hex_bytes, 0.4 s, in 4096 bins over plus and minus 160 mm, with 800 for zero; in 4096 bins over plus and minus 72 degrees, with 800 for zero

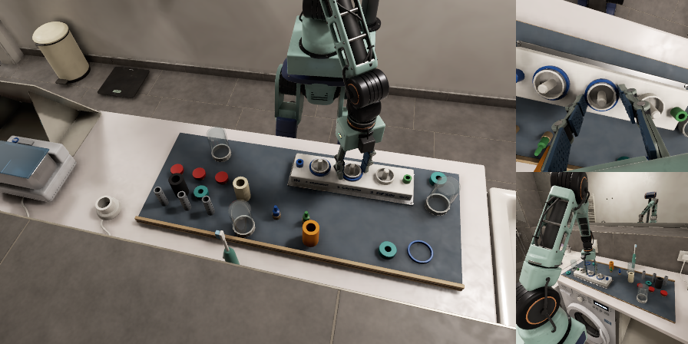R 174 839 594, 0 100 -1, 97 0 26, 58. Base. Camera 914, -8 81 58, 100 9 0

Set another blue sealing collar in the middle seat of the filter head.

8008017FC80080080078E800800800
